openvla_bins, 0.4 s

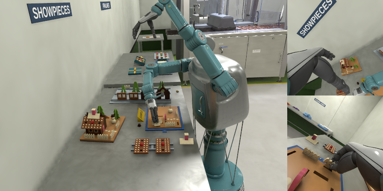R 76 149 1333, 22 97 -2, -10 0 -99, 2, tips 15 37 124, 21 53 126, 4 55 125. L 7 -337 1274, 0 93 38, 98 -7 18, 96, tips 15 12 123, 21 -106 124, 4 -106 125. Base. Camera 711, -6 -92 -39

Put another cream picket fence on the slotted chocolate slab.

128 130 132 135 128 128 1 128 128 128 128 128 128 128 128 128 128 128 128 128 128 128 255 128 128 128 128 128 128 128 128 128 128 128 128
